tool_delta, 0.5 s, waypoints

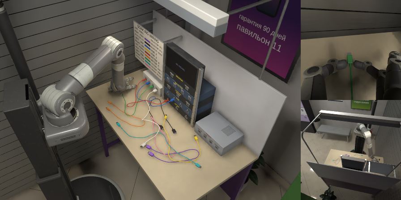R -244 1328 1555, -10 70 71, 95 -14 28, 16, tips 0 -22 158, 30 114 166, 0 18 161, -30 118 163. Camera 1338, 0 69 73, 100 0 0

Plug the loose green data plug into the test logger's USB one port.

R499500500501500501489t500506500i500511491m500494499r500507494
